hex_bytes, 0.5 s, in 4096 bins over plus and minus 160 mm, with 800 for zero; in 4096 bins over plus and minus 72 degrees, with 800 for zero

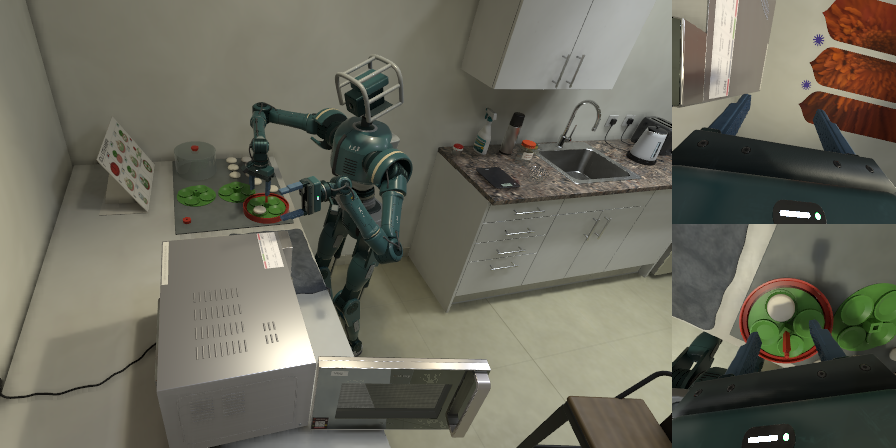R -217 1018 1595, 0 100 0, -89 0 45, 67. L -76 748 1101, -83 9 -55, -8 -100 -3, 88. Base. Camera 2056, 7 59 81, 99 -11 0

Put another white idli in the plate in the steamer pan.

333ADB78B8098017E362F800800800800800800336800800800
